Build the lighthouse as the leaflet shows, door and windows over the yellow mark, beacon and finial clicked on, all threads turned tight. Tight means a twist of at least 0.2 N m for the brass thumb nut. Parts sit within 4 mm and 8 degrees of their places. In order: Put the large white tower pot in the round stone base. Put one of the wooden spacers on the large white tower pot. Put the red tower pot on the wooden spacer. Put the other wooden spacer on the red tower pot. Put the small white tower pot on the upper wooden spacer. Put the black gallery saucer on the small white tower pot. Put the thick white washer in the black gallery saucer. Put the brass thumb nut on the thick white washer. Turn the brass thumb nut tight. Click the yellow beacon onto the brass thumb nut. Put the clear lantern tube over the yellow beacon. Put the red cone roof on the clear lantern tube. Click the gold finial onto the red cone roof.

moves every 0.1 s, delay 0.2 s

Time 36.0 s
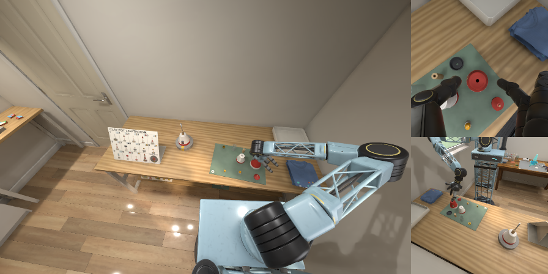C551 R605732392540587531561500421079t500448676i530623659m500550678r470625657e664616317

R500533502e497526507
R500528500e498522506
R501518500e499514504
R500510500500500500500e500508503
R500505500e499505501
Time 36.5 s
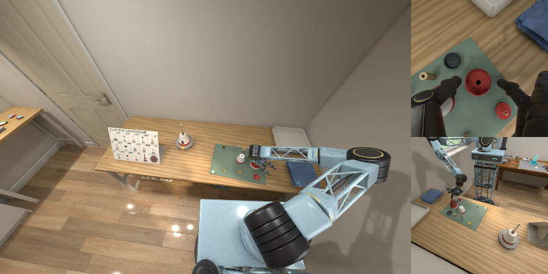C551 R606747393540587530561500421079t500448676i530623659m500550678r470625657e662627320

hold
hold
hold
Rt500503500i500502498m500497500
Rt500505500m500495500
R500500500m500495500
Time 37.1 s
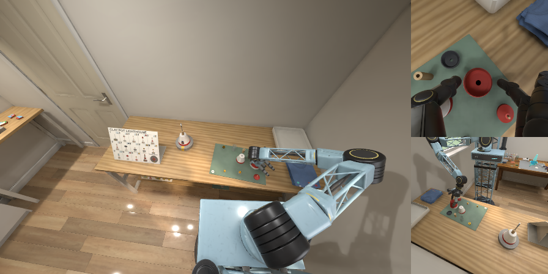C551 R606749393540587530561500421078t500448676i530623659m500550678r470625657e662629320

Rt500505500m500495500
Rt500505500m500495500
Rt500505500m500495500
Rt500505500m500495500
Rt500505500m500495500
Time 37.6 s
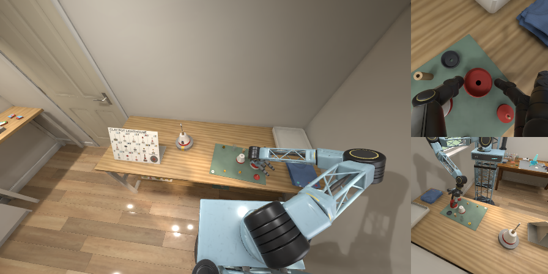C551 R606749393540587530561500421064t500455676i530622660m500542678r470625657e662629320

Rt500499500m500495500
Rt500499500m500495500
Rt500505499i500502498m500494499r500499501
Rt500514497i500499501m500483495r500496504
Rt500521495i500495504m500473491r500493506
Rt500521495i500492506m500471491r500491507
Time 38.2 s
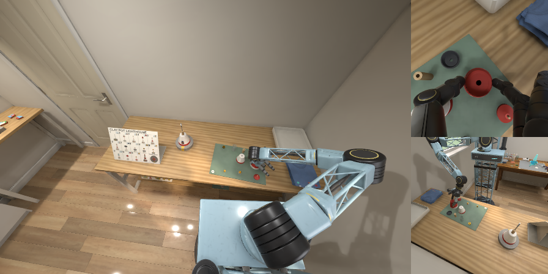C551 R606749393540587530561500421056t500458676i530621660m500537678r470624658e662629320

R500498500t500521495i500492506m500470491r500491507
R500490500i500492506r500494504
R499480500500499500500i500492505r500497502
R496469501500498500500i500493504
R490461503500496500500e499473499
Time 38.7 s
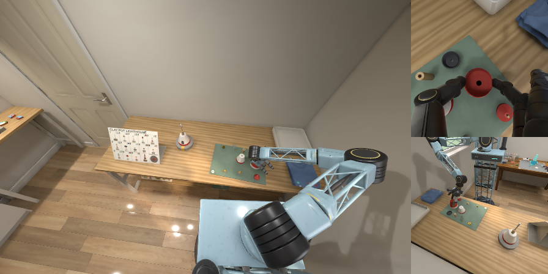C551 R605747393540587530561500421054t500459675i530611668m500536678r470607671e662627320

R480456508500491500500i500494503e496469503
R469455512500485500500i500493504r500502498e492463509
R460458515500478500500e488464512
R454464517500472500500i500495502e489467510
R452470518500470500500e488471511
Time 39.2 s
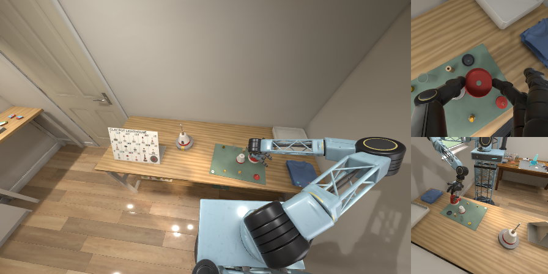C551 R592723398532586539578500437054t500459675i530599675m500536678r470603673e660607322

R450473519500469501500e487472511
R448477520500469501500i500498501e486475512
R447478521500469501500e484476514
R448479521500469501500e483476514
R448480522500468501500e481476515
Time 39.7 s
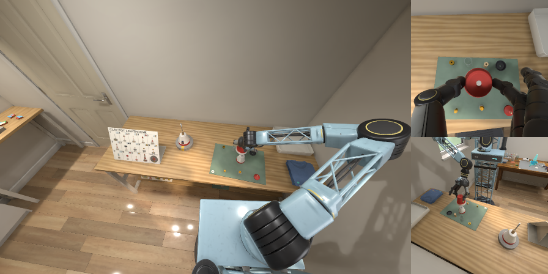C551 R567710407510587549599499483054t500459675i530596676m500536678r470602674e653595328

R447480522500468501500e479475516
R448479522500469502500e475474517
R451480520500471502500e473475517
R454482519500473501500e472477518
R458484518500475501500e472480517
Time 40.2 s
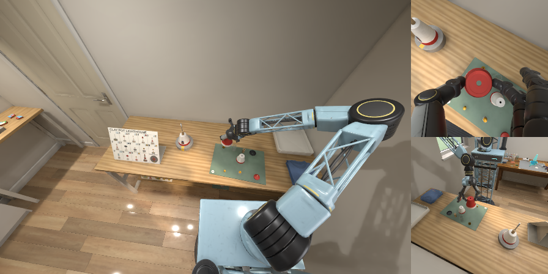C551 R536699418479587545590499544054t500459675i530595676m500536678r470601674e638579340

R463485517500478501500e471480515
R467486515500480501500e478490514
R467486514500481501500
R467487514500481501500
R467487515500480501500
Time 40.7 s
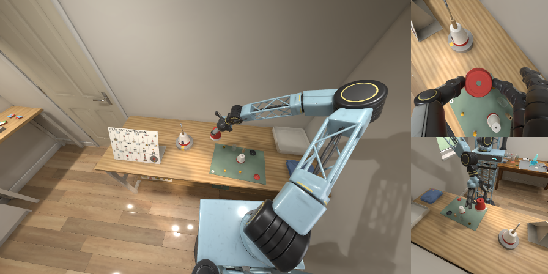C551 R515691426463587532564499577054t500459675i530595676m500536678r470601674e625572349

R463486516500478501500
R459485518500476501500
R454483519500474501500
R449482521500472500500
R447482522501472500500
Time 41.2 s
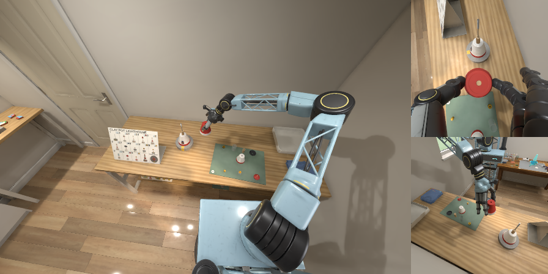C551 R493683434452587513527500596054t500459675i530595676m500536678r470601674e619593362

R449484520501478501500
R454486518500484500500
R464488514500491500500
R472493510501496500500
R481498507
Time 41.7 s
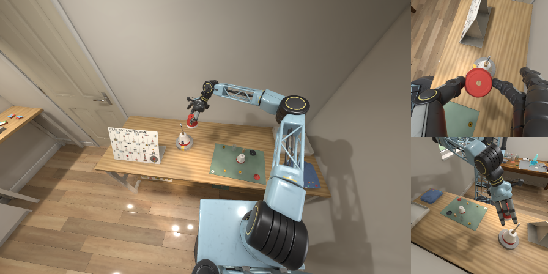C551 R468675444451587494490501599054t500459675i530595676m500536678r470601674e595606378

R488502505501499500500
R494504503
R498504500
hold
R501500500500501501500
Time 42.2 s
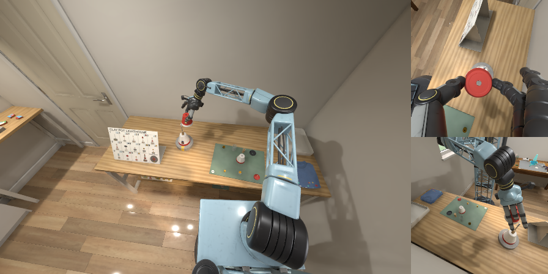C551 R461676446451587494488500599054t500459675i530595676m500536678r470601674e588607380

hold
hold
R492499501
R482499504
R470502508
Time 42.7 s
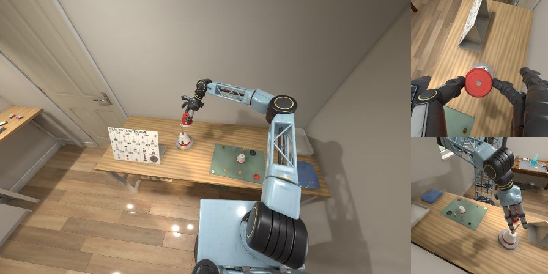C551 R461676446450587494489500599054t500459675i530595676m500536678r470601674e589608380

R466508509e466503509
R475522506
R489534503501500500500
R498538501
R500534500
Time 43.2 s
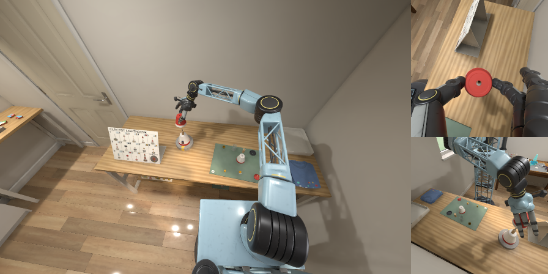C551 R448685450451587494488501599054t500459675i530595676m500536678r470601674e575613385

R500526499
R501516499
R502508500
R501504500
hold
